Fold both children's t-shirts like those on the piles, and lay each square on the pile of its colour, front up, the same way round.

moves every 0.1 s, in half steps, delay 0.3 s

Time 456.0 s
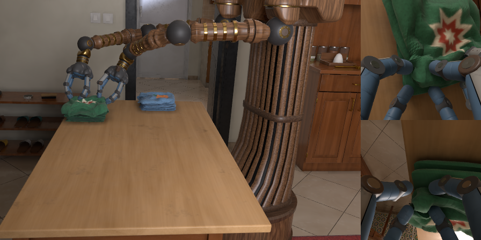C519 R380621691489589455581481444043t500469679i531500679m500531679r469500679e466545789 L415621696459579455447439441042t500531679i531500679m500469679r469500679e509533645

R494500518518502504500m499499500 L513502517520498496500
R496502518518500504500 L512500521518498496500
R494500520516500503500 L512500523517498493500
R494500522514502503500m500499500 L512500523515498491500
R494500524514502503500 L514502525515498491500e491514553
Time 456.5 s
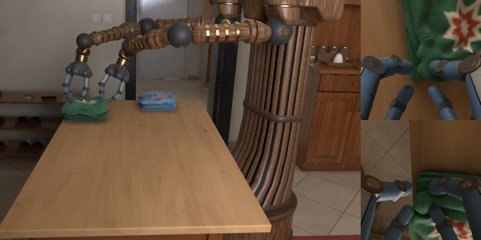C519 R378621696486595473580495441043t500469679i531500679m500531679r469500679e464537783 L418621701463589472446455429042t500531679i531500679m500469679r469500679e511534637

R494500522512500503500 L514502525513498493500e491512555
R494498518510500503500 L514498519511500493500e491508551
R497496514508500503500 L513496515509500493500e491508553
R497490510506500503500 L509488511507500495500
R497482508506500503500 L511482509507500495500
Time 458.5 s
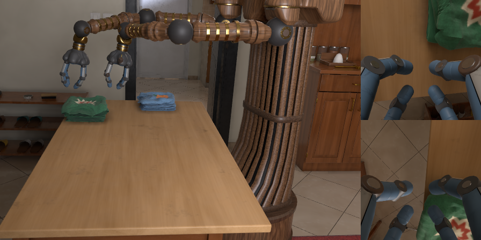C519 R372608707480598492580512441042t500469679i531500679m499530679r469500679e464525780 L425608714480598492443482420042t500531679i531500679m500469679r469500679e511530636

hold
R504494500t500494500i505500500m501506500r495500500 L505494494t500505500i505500500m500495500r495500500
R504488502t500489500i511500500m501511500r489500500 L507488493t500511500i511500500m500489500r489500500
R504484502t500485500i516500500m500516500r484500500 L509484491t500515500i516500500m500484500r484500500
R506484503t500483500i518500500m500518500r482500500 L511484491t500517500i518500500m500482500r482500500
R506484505t500483500i519500500m500519500r482500500 L511484491t500517500i519500500m500481500r482500500
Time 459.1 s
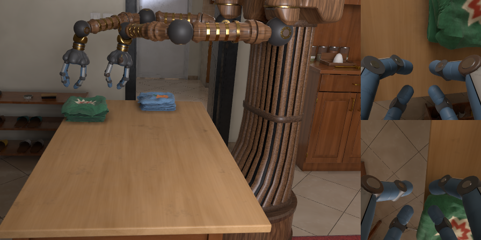C519 R372607708480598492580512441044t500468679i531500679m500531679r468500679e464525780 L426607715480598492443482420044t500532679i532500679m500469679r468500679e511530636

R506484505t500482500i519500500m500519500r481500500 L509484489t500518500i519500500m500481500r481500500
R508482505t500483500i519500500m500519500r481500500 L509482485t500517500i519500500m500481500r481500500
R508482505t500483500i518500500m500518500r481500500 L512482483t500517500i518500500m500482500r481500500
R508480505t500483500i518500500m500518500r482500500 L514480483t500517500i518500500m500482500r482500500
R510480505t500482500i518500500m500518500r482500500e502496520 L514480481t500518500i518500500m500482500r482500500
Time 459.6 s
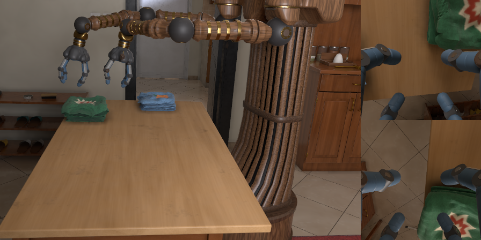C519 R372603709480598492580512441090t500445679i554500679m500554679r446500679e464522782 L427603713480598492443482420089t500555679i554500679m500446679r446500679e511528632

R509480507t500482500i519500500m500519500r482500500e502498522 L512480479t500518500i519500500m500481500r482500500
R511480507t500485500i516500500m500516500r485500500e502504524 L514480477t500515500i515500500m500484500r485500500
R511482507 L516480475t500509499
R511478507m500504499 L517480471
R515478507 L517480469
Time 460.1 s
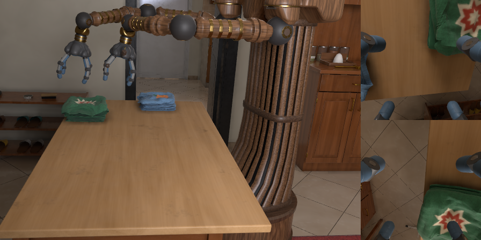C519 R374597711480598492580512441152t500414679i585500679m500585679r415500679e465518785 L430597708480598492443482420152t500586680i585500679m500415679r415500679e513525627

R515480509 L517480465
R517480510 L519480464e495490516
R517480510 L519482462e497486512
R519480508 L520480460e497490510
R521482510 L520482458e499492506
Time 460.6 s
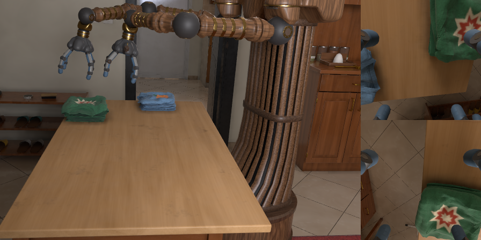C519 R377592714479598492580512441170t500405679i595500679m500594679r406500679e466515790 L434591700480598492443481420170t500595679i594500679m500405679r406500679e516522618

R521480510 L522484454e500490504
R523482510 L522484452e497492506
R525482510 L521482448e500492502
R527484510 L523486446e502494498
R527484512 L523486444e502492498
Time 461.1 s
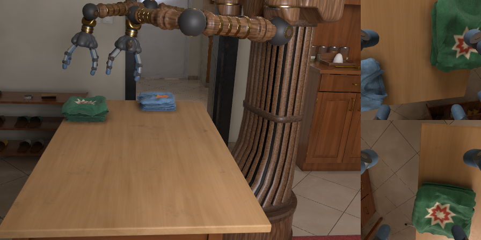C519 R381587717479598492580512441170t500405679i595500679m500595679r406500679e467511796 L440586689479598492443482420170t500595679i594500679m500405679r406500679e522519607

R527484512 L525484442e502490498
R529486513 L525486440e505494494
R529488513 L526488438e507492493
R531488511 L526492436e509490491
R531488513e515498539 L526492436e507492493
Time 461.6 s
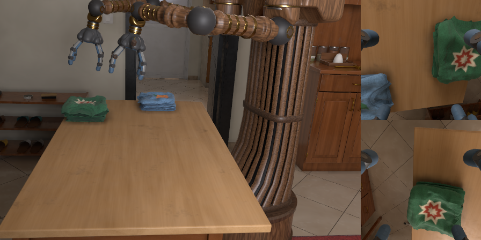C519 R388582721479598492580512441170t500405679i595500679m500595679r406500679e470507803 L446581675479598492443481420170t500595679i594500679m500405679r406500679e530516594

R531486513 L526490434e509494491
R533488513 L526492432e511492489
R535490511 L526494432e511490491
R535492511 L526494430
R533494511 L528494430
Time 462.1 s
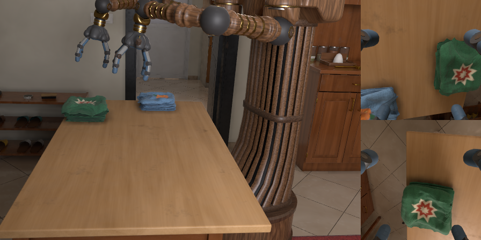C519 R396579725479598492580512441170t500405679i595500679m500595679r406500679e473502810 L453577657479598492443481420170t500595679i594500679m500405679r406500679e541515581

R533494513 L528496430
R535494513 L526498430e511490493
R535494513 L526496430e511490493
R535494511 L526496432e509494495
R533494511 L524500432e508490497
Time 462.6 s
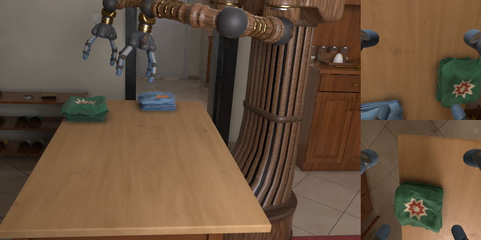C519 R405576729479598492580512441170t500405679i595500679m500595679r406500679e477500817 L460575639480598492443482420170t500595679i594500679m500405679r406500679e555516570

R531496511 L524500434e508488497
R531496511 L524498436e504492498
R531498509 L524500438e504492498
R531498509 L521502442e504492498
R529498509 L521502444e498492502
